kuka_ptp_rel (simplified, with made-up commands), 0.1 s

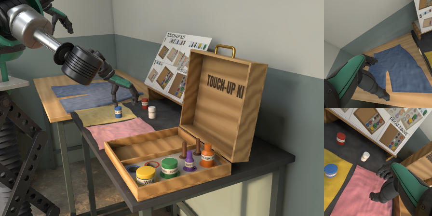R joints 17 62 -45 125 16 -84 87, 397 -274 112, 0 -1 -100, 84 -54 1, 56, tips 15 11 125, 21 82 125, 4 82 125, -12 83 122, -28 85 109. L joints 67 71 -48 116 -112 82 -141, 479 287 383, 0 0 -100, -100 1 0, 96, tips 15 12 123, 21 -106 124, 4 -106 125, -13 -107 122, -28 -104 102. Torso joints 385. Base. Camera -451 -1261 509, 70 64 -31, 66 -75 -3

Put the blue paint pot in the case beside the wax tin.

R: PTP_REL {A1 1.50, A2 -2.89, A3 -1.03, A4 -1.49, A5 -0.91, A6 0.02, A7 -1.96}
R: GRIP(56.9)
